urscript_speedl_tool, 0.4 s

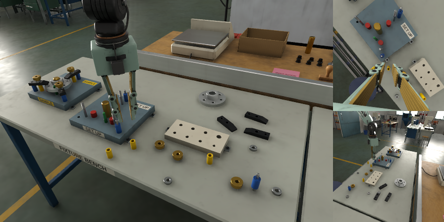R -158 446 623, 0 100 0, 96 0 27, 29. Base. Camera 579, -3 58 81, 100 5 0

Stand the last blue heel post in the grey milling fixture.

speedl(in_tool([-0.170, 0.167, -0.026, -0.01, -0.02, -0.11]), a=5)
rq_move(213)
set_base([0.000, 0.000, 0.000])
